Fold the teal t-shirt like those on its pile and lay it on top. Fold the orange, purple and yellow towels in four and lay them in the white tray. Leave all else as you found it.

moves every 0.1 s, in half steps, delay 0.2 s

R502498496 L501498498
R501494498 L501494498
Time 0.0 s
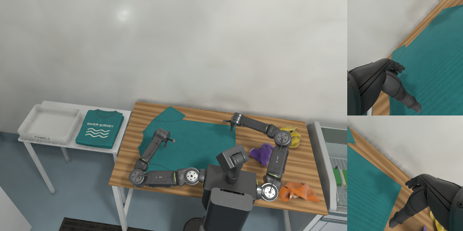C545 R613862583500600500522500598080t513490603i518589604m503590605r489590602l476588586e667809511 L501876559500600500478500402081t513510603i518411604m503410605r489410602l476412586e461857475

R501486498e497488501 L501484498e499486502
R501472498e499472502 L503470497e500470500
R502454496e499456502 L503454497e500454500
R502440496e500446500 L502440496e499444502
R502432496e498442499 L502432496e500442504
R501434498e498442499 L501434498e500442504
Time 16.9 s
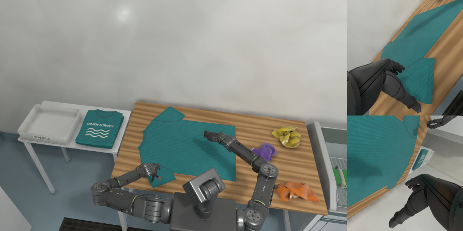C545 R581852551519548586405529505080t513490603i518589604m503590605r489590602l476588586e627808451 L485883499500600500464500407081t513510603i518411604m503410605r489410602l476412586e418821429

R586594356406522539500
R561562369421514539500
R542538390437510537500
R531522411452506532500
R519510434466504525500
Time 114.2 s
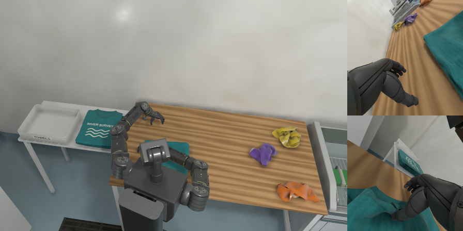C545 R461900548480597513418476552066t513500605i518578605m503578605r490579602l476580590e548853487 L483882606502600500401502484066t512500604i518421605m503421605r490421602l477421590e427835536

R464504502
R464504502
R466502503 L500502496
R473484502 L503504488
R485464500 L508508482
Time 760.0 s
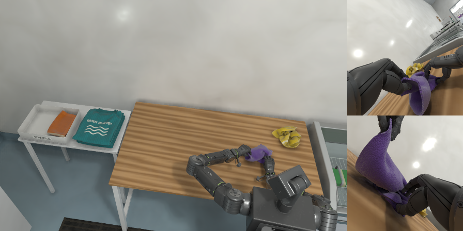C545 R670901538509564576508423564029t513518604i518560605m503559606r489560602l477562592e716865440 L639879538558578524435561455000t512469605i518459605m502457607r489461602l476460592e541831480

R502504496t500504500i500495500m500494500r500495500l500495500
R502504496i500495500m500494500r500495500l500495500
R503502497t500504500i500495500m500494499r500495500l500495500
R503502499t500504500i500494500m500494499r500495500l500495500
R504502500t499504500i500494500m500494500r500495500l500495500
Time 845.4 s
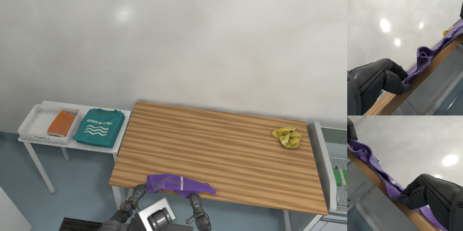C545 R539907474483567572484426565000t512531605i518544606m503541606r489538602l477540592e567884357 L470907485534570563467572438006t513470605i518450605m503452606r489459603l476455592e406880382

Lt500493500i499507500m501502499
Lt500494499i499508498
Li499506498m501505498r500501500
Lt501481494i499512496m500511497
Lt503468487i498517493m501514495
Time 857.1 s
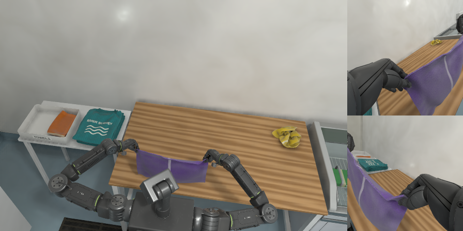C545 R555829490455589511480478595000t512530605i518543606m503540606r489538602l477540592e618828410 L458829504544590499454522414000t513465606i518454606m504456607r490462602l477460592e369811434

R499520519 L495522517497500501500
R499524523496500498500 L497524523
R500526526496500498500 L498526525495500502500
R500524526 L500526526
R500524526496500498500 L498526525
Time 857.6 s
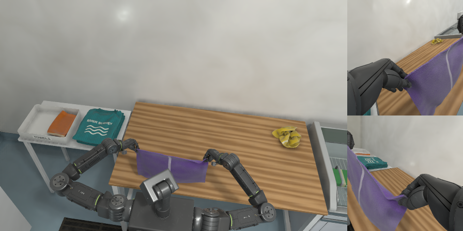C545 R556833493456590509479480596000t512530605i518543606m503540606r489538602l477540592e617830412 L458833507545590498454521414000t513465606i518454606m504456607r490462602l477460592e370812436

R500524526 L498526525497500501500
R500526526 L498526525
R500528526498502499500 L500530526
R501532529 L500534530497500501500
R500534530496500498500 L500536530
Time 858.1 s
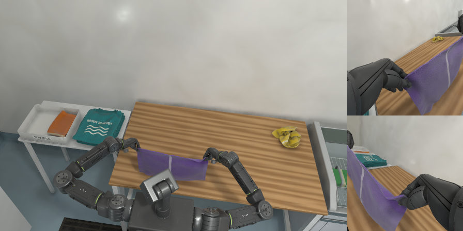C545 R557838498457590507479482596000t512530605i518543606m503540606r489538602l477540592e615833416 L459838512544590496454518413000t513465606i518454606m504456607r490462602l477460592e372814441

R500536532 L500536532
R500536532 L500538532
R500536530498500499500 L500538532497500501500
R502536531 L500538530
R500536530 L500536530
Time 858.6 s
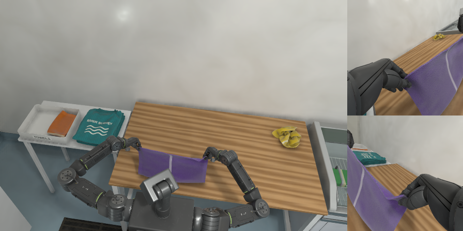C545 R558845505457590506479484597000t512530605i518543606m503540606r489538602l477540592e613836420 L460845519543590494454517413000t513465606i518454606m504456607r490462602l477460592e375817446

R502536531498502499500 L500538530
R500536530 L500538532499500502500
R502536531 L501538533
R500536530499500497500 L501536533497500501500
R501536529 L500536530
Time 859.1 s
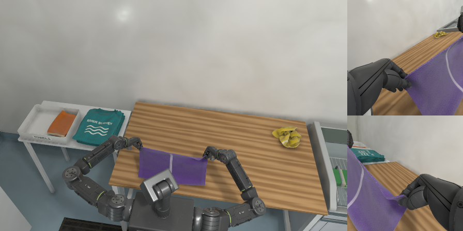C545 R559852512457590505480485597000t512530605i518543606m503540606r489538602l477540592e610840423 L461852526542590493454515413000t513465606i518454606m504456607r490462602l477460592e379820451

R499532528 L499534528500500500500
R500532526 L499534528502500501500
R500532526501500498500 L500534526504500502500e528506531
R500532526503500497500 L500534526
R502532527 L500532526504500502500
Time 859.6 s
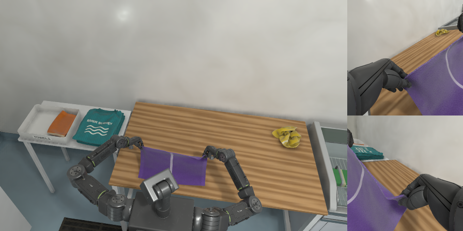C545 R560859518458590504480486597000t512530605i518543606m503540606r489538602l477540592e606843427 L462859532542590493454515413000t513465606i518454606m504456607r490462602l477460592e383824455

R500532526 L499532528
R500532526 L499534528
R501532524501502498500 L500534526502500501500
R501532524503502497500 L500534526
R501530524 L499532528504500500500
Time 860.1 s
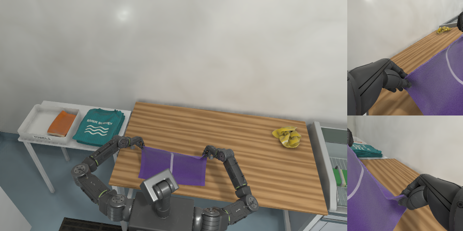C545 R561865524458591506479484597000t512530605i518543606m503540606r489538602l477540592e603845430 L463865537541591494453516413000t513465606i518454606m504456607r490462602l477460592e386826459

R500532526 L499532528
R500532526 L499534528
R501530524502500496500 L500532526502498501500
R499520517 L499522519
L498514510502500501500
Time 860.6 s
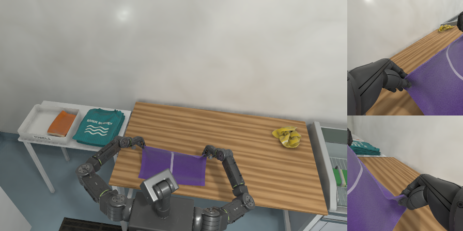C545 R561872529459591507480483596000t512530605i518543606m503540606r489538602l477540592e600848433 L464872543541591496453517413000t513465606i518454606m504456607r490462602l477460592e391830462

L497506503
hold
R497500497
hold
hold
hold
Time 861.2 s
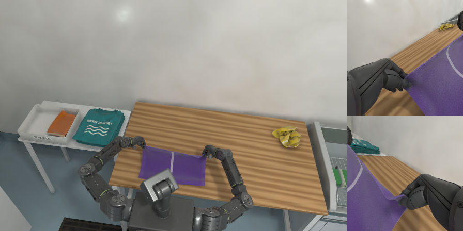C545 R562874531461592508480483596000t512530605i518543606m503540606r489538602l477540592e598848434 L464874545541591497454518413000t513465606i518454606m504456607r490462602l477460592e393831463

R497500497500500500500 L496502500
hold
hold
R496500498
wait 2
R496482490500500500500 L495482491
R493462480 L494464484
R494448474499500502500 L492448477499500497500
R493442469 L492444473
R493440469499500502500 L490442472
R493442471499498502500 L492444473499502497500
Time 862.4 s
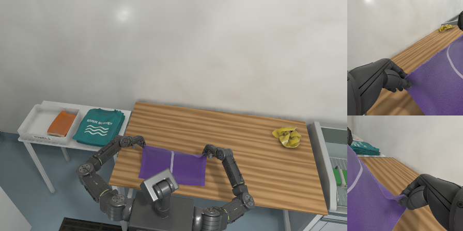C545 R561869529460591508480483596000t512530605i518543606m503540606r489538602l477540592e600847433 L464869543541591497454518413000t513465606i518454606m504456607r490462602l477460592e391829462

R493442471 L492444473
R493442471498498504500 L492444473497502497500e490466498
R493442471 L493442471e492468499
R492442468 L491442470
R492446468 L492446468499500497500
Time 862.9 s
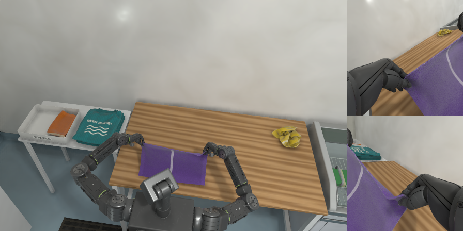C545 R561857524458591508480483596000t512530605i518543606m503540606r489538602l477540592e604843431 L463857538542591496454518413000t513465606i518454606m504456607r490462602l477460592e386824459

R492450466502500501500 L492452468
R490454466 L492456466501500498500
R491456464502500501500 L490458468
R491456464e526478470 L490458466503502499500
R490456466502500501500e526476470 L490458466
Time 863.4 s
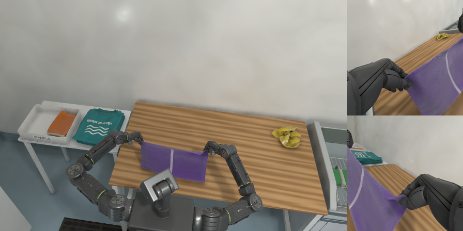C545 R560846517457590508480482596000t512530605i518543606m503540606r489538602l477540592e607839428 L462846531543590496454518413000t513465606i518454606m504456607r490462602l477460592e382819455

R490456466 L490458466502502496500
R490456466502500501500 L490458466502500496500
R491456464502498501500 L490458466
R491460464 L490458466503500499500
R491470464 L489470463
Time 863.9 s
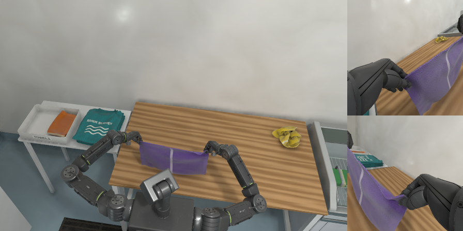C545 R559837511457590510481480596000t512530605i518543606m503540606r489538602l477540592e611835425 L461837525544590497454520414000t513465606i518454606m504456607r490462602l477460592e378816450

R490484461 L490486461
R490494461500500500500 L490496461
R489500459 L491500459
R491500459 L489502459
R489500459 L489502459
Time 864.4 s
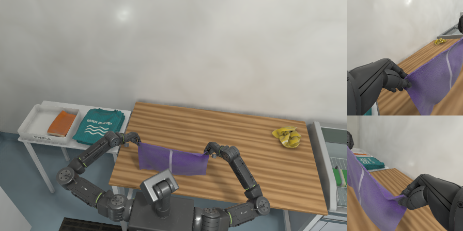C545 R558831503456589510480479596000t512530605i518543606m503540606r489538602l477540592e613832421 L460831517545589499454521414000t513465606i518454606m504456607r490462602l477460592e374814445

R488502460 L488502460
R488502460 L490502461
R490502461 L490502461
R489502463 L490504461
R490504472 L491506470
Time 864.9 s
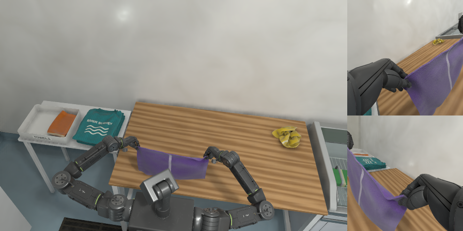C545 R557831495456589511480479596000t512530605i518543606m503540606r489538602l477540592e616831415 L459831509545589499454522414000t513465606i518454606m504456607r490462602l477460592e371813439

R492506484 L492510482
R492510492 L492512492
R494512498 L494514498
R494512498 L494512498
R494510498 L495512496
